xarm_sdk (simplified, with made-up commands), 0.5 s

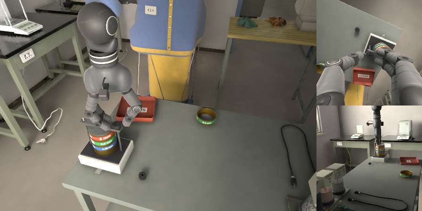R 898 48 175, 0 0 -100, 24 -97 0, 32, tips 0 -28 176, 15 27 178, -15 27 178. Base. Camera 1289 267 580, -75 -19 -63, -23 97 -1
arm.set_servo_cartesian([898.2, 48.3, 175.2, -179.8, -0.1, 14.1])
arm.set_gripper_position(181)
arm.move_thumb(0.0, -27.7, 176.3)
arm.move_index(15.2, 26.9, 177.5)
arm.move_middle(-15.2, 27.5, 177.7)
base.move(0.0, 0.0, 0.0)

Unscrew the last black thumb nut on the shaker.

arm.set_servo_cartesian([900.8, 48.1, 176.8, -180.3, 0.1, -45.6])
arm.set_gripper_position(171)
arm.move_thumb(0.0, -27.2, 176.2)
arm.move_index(15.2, 26.9, 177.3)
arm.move_middle(-15.2, 25.6, 177.6)
base.move(0.1, 0.0, 0.0)
